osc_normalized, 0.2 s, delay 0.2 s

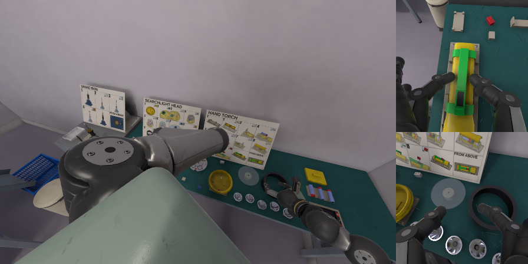R 535 -11 150, 50 59 -64, 75 -66 -1, 49, tips 0 -34 145, 23 103 129, 0 32 147, -23 100 131. L 151 649 66, -34 53 -78, 88 47 -6, 21, tips 0 20 145, 23 -89 139, 0 -18 147, -23 -88 140. Base. Head 46 46. Camera 111 58 765, 48 50 -72, 72 -70 0

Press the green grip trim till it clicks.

[0.000, 0.000, 0.000, 0.000, 0.000, 0.000, 0.22, 0.000, 0.000, 0.000, 0.000, 0.000, 0.000, 0.000, 0.000, 0.000, 0.000, 0.000, 0.000, 0.020, 0.004, 0.033, 0.000, 0.000, 0.000, 0.83, 0.000, -0.037, -0.009, 0.000, -0.007, -0.006, 0.000, 0.048, -0.016, 0.000, -0.003, 0.000, 0.000, 0.000, 0.000, 0.000, 0.000]
